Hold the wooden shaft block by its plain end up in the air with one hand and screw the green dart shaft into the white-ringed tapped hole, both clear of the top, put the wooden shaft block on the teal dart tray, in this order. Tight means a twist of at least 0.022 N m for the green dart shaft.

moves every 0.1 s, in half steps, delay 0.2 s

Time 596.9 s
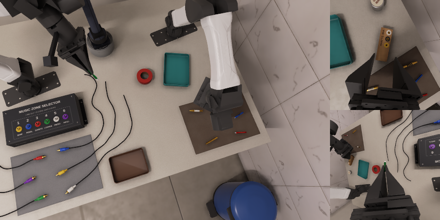C571 R459653324544584469413531461003 L562693339519589541590500457052

L496522510496502495500
L496532510
L497532503499502496500
L499526498
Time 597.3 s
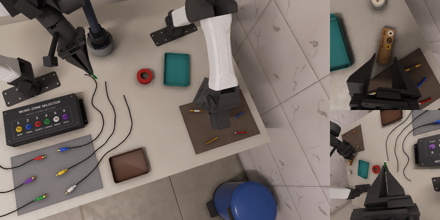C571 R459653324544584469413531461003 L561698341519589541590500457049

L500522500
hold
L500514504
hold
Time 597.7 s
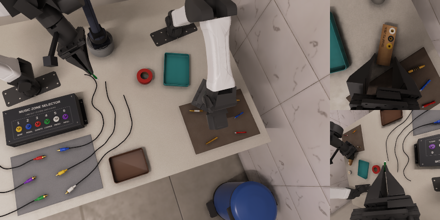C571 R459653324544584469413531461003 L561700341520590539590499457049

hold
hold
L501510504503500497460
L501510504503500497460
L500510504504500499460
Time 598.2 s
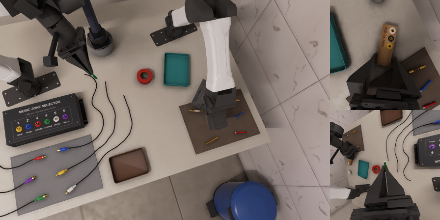C571 R459653324544584469413531461003 L561701340520590539590499457049

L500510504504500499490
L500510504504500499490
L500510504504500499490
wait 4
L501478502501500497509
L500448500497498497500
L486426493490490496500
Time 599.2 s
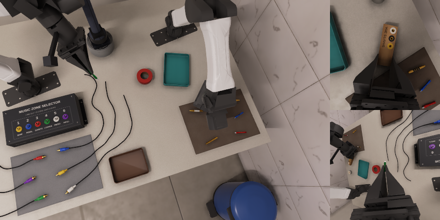C571 R459653324544584469413531461003 L561701340520590539590498457033

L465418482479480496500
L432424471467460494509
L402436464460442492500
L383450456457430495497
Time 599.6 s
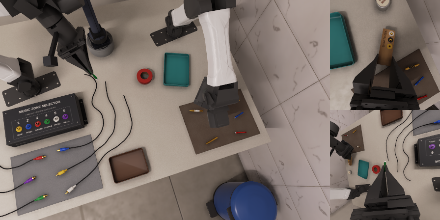C571 R459653324544584469413531461003 L557690339519592535594494466035

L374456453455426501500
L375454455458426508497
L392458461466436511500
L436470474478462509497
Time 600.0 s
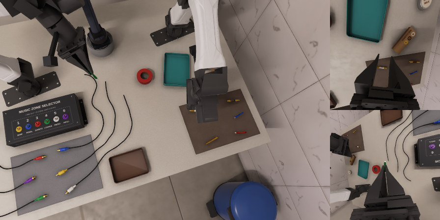C571 R459652324544584469413531461003 L535682332509598517598488514028

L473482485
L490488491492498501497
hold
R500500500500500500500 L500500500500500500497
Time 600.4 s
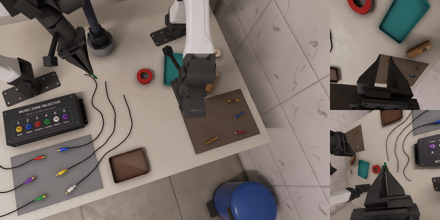C571 R459652324544584469413531461003 L524679329503600509593494537022

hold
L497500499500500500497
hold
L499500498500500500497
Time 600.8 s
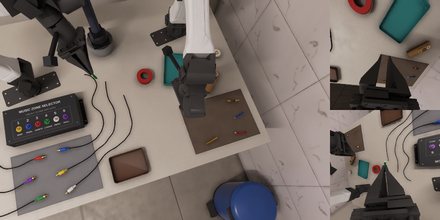C571 R459653324544584469413531461003 L525679329503600509593494537016

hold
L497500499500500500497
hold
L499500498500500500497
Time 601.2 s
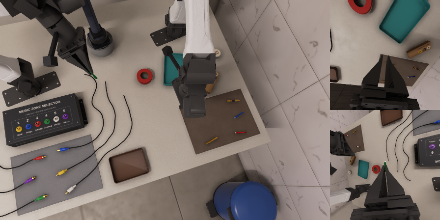C571 R459653324544584469413531461003 L525679329503600509593494537009

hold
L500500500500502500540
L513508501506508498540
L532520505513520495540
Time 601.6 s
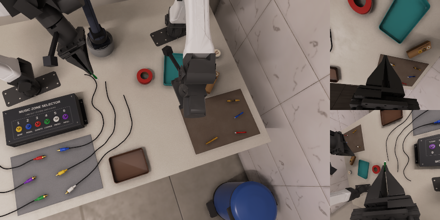C571 R459653324544584469413531461003 L525679329503600509593494537001

L549524509519532494519
L560522511524542495500
L568520514527552498500
L574522518532560500500
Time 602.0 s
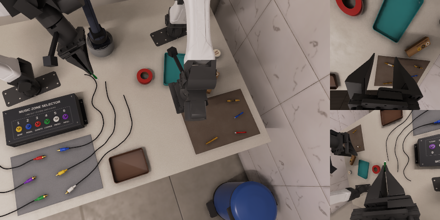C571 R459653324544584469413531461003 L530682330507598516597490522053

L574524524538560502500
L571524526538558504500
L565522522535552507500
L555520519532546509500
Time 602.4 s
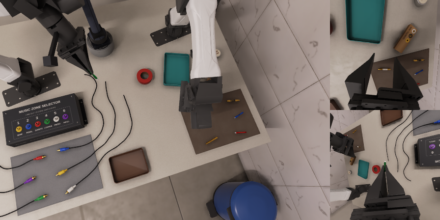C571 R459653324544584469413531461003 L544687334515593532598491481053

L550526519524530506500
L545532516513514501500
L540534514506504500500
L532530511
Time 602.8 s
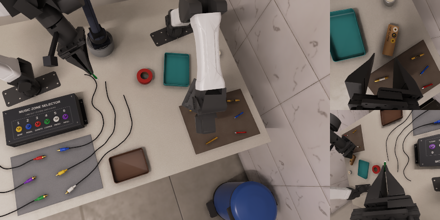C571 R459653324544584469413531461003 L554690336521589541589500455053

L521522509
L513514506
hold
hold
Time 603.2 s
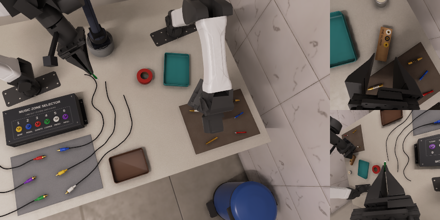C571 R459653324544584469413531461003 L558694338521589541589500455053

L500516506499502496497
L495524509494504496500
L494532513
L495532509497502497500
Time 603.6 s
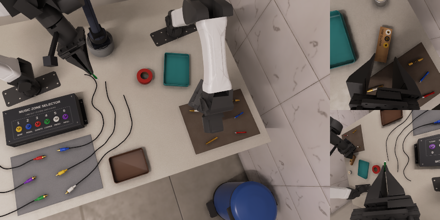C571 R459653324544584469413531461003 L558697339521589541589500454050

L498524501
L499514498
L500510500
hold
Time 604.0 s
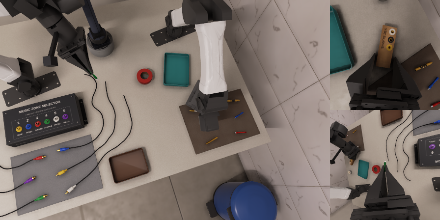C571 R459653324544584469413531461003 L557701340522589540589499454050

hold
L499510503501500497497
L497510503
L497510503501500497497
hold
L499510503500500500497
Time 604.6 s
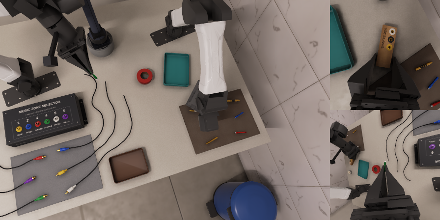C571 R459653324544584469413531461003 L557701340523589540589498454044

hold
L497510503500500500497
hold
L497510503500500500497
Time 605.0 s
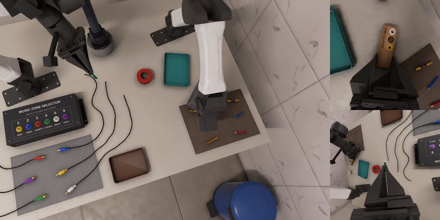C571 R459653324544584469413531461003 L557702340523589540589498454038

hold
L497510503501500502497
hold
hold
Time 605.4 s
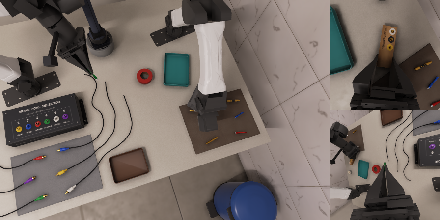C571 R459653324544584469413531461003 L557702340523589540588498453034

L495510504500500500496
L495510504500500500509
hold
hold
hold
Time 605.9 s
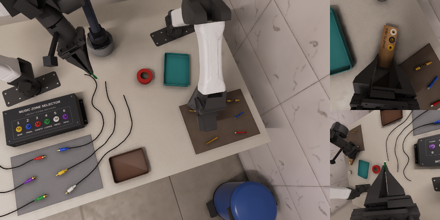C571 R459653324544584469413531461003 L557702340524588540588497453034

hold
L497480499
L494452496497498499500
L481428490490490497500
L465420482479478496500
L438430473467460494500
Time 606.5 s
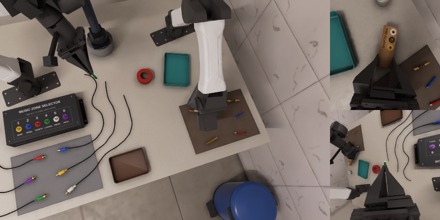C571 R459653324544584469413531461003 L556696340523588541589497455034

L411444466458442493500
L393454459454430497500
L385454453453426501500
L383452454457424506500
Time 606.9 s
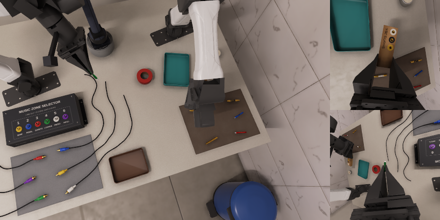C571 R459653324544584469413531461003 L541687334516595526599486491034

L380452459461424511500
L378452463464424519500
L378450463468424523500
L380454468477426529500
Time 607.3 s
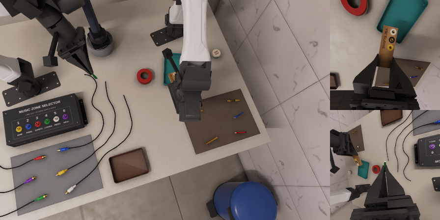C571 R459653324544584469413531461003 L519680327502600508590495543034

L383458477487430531500
L395464484493438531500
L406464481497444529500
L419466481498454529500
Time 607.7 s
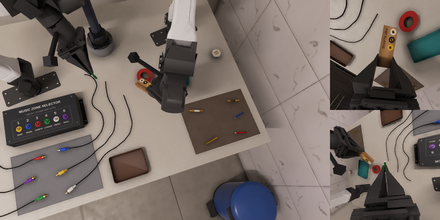C571 R459653324544584469413531461003 L497673321484598493559515579034

L431470482498462527500
L444476488498472522500
L454478492498480518500
L470484495498488512500
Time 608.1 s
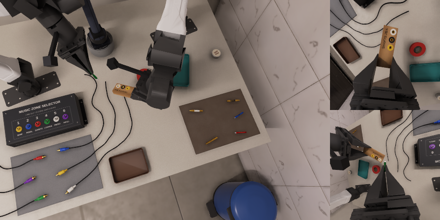C571 R459653324544584469413531461003 L484669317472595488532522592034

hold
hold
hold
R513524499501500502500
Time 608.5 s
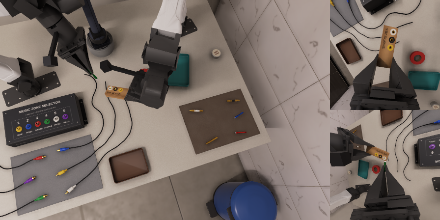C571 R459653324544584469413531461003 L481668316470594486526522594034

R527546498500498504500
R531556496
R526548496500500504500 L493488503498500505500
R521538498
R517530500
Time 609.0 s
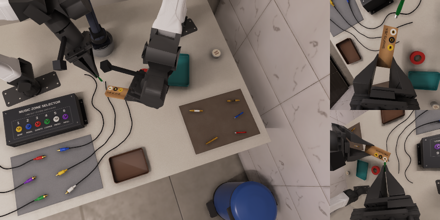C571 R463659324543585469413530461003 L481668316470594486526522594034

R510522498
R506516500
hold
hold
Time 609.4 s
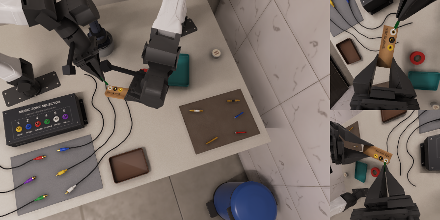C571 R466663324542585469413529461003 L481668316469594487526522594034

hold
R502508488500498500500
R503506480501498497500
R505514481500500500500
R509520490501500502500 L494492502
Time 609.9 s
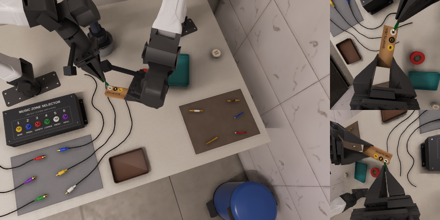C571 R466664322542585468413529461003 L481668316469594487526522594034

R509522494 L498500501502502510500
R507520495 L501508502507504517500
R503520497 L499508503510506524500
R501522497 L496508501512506530500
